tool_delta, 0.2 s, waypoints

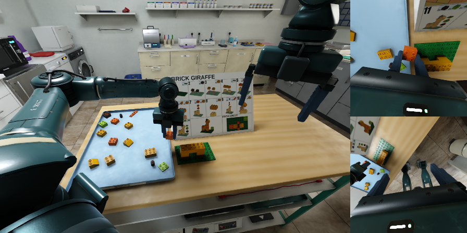R 218 167 265, 0 100 0, 84 0 -54, 110. L -23 397 409, 0 100 1, 99 0 -14, 31. Base. Camera 483, 0 59 81, 100 0 0

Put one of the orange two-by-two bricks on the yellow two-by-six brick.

R500500500 L465555484499500470470 B500500500
